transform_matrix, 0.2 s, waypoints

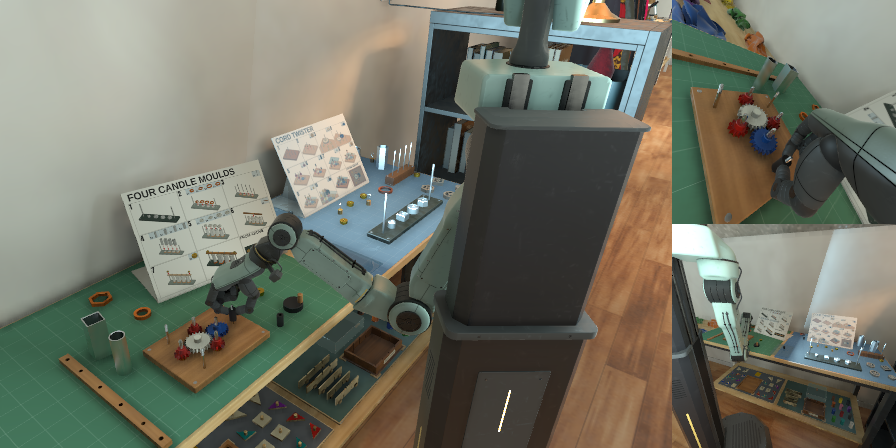R 171 549 44, 0 4 -100, 3 100 4, 4, tips 23 39 128, 24 70 130, 8 54 76, -13 51 68. Base. Camera -801 357 821, 88 -5 -47, -4 -100 3
matrix: -1.000 0.031 0.004 0.171 0.031 0.999 0.044 0.549 -0.003 0.044 -0.999 0.044; gripper: 0.004; thumb: 0.023 0.039 0.128; index: 0.024 0.070 0.130; middle: 0.008 0.054 0.076; ring: -0.013 0.051 0.068
base: 0.000 0.000 0.000

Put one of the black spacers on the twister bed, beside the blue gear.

matrix: -1.000 0.031 0.005 0.171 0.031 0.998 0.046 0.548 -0.003 0.046 -0.999 0.035; gripper: 0.000; thumb: 0.023 0.046 0.126; index: 0.025 0.063 0.127; middle: 0.008 0.053 0.076
